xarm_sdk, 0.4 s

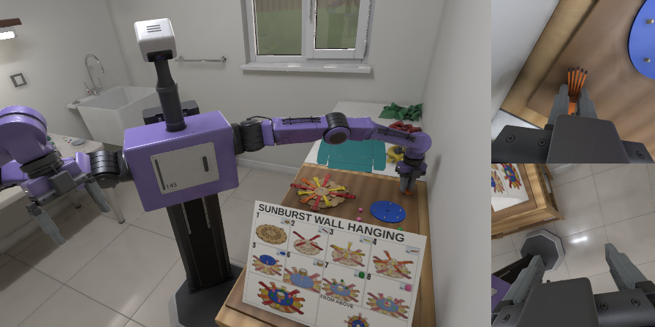R 396 -244 406, 24 20 -95, 64 -77 0, 94. L 237 834 37, 0 0 -100, -31 -95 0, 17. Base. Camera 943 -29 791, -82 23 -52, 32 94 -9
right.set_servo_cartesian([395.8, -243.6, 405.5, 179.9, -17.9, 40.0])
right.set_gripper_position(850)
left.set_servo_cartesian([237.2, 833.7, 37.0, -179.9, -0.1, -18.3])
left.set_gripper_position(150)
base.move(0.0, 0.0, 0.0)

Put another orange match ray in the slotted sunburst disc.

right.set_servo_cartesian([395.8, -244.8, 405.4, 180.0, -18.0, 39.9])
left.set_servo_cartesian([223.9, 769.9, 70.7, -180.1, -0.1, -11.1])
left.set_gripper_position(0)
